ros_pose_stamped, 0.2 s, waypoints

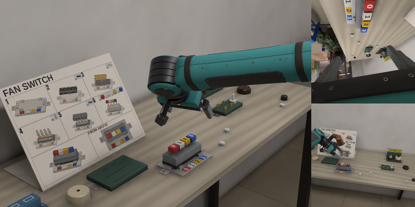R 452 -103 175, 10 -70 -71, 99 15 0, 110. Camera -122 951 715, 50 -77 -39, -84 -54 -3
pose: {position: {x: 0.4519, y: -0.1034, z: 0.1752}, orientation: {x: 0.603, y: 0.700, z: -0.250, w: 0.290}}
gripper: {position: 0.1096}

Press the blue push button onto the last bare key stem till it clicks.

finished: true
